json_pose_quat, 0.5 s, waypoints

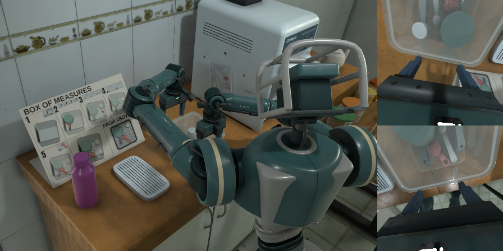R 376 110 116, -1 -1 -100, 48 -88 0, 86. L 570 212 121, 1 -1 -100, -48 88 -1, 86. Base. Camera -590 465 956, 78 -22 -59, -22 -97 6
{"right": {"position": [0.376, 0.110, 0.116], "rotation": [0.003, 0.969, 0.246, -0.003], "gripper": 0.086}, "left": {"position": [0.570, 0.212, 0.121], "rotation": [0.006, -0.245, 0.969, -0.006], "gripper": 0.086}, "base": [0.000, 0.000, 0.000]}

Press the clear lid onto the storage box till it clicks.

{"right": {"position": [0.386, 0.113, 0.108], "rotation": [-0.001, 0.969, 0.247, 0.014]}, "left": {"position": [0.560, 0.203, 0.110], "rotation": [-0.018, -0.239, 0.971, -0.010]}}
